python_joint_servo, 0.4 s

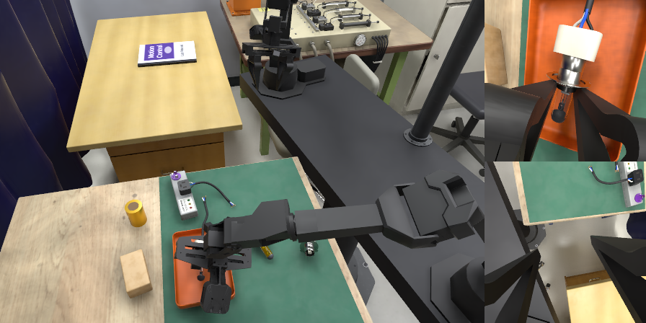R joints 56 -5 93 -3 73 150, 291 -141 227, 22 24 -95, 98 -8 20, 56. L joints 25 41 62 13 55 87, 597 180 40, 26 -32 -91, -88 32 -36, 18. Camera 654 539 716, -28 -65 -71, -92 39 0
right.servo_j([0.981, -0.079, 1.623, -0.045, 1.268, 2.615])
right.gripper.move(0.056)
left.servo_j([0.434, 0.717, 1.085, 0.222, 0.968, 1.526])
left.gripper.move(0.018)

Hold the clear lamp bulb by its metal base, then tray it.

left.servo_j([0.434, 0.735, 1.091, 0.225, 0.955, 1.526])
left.gripper.move(0.008)
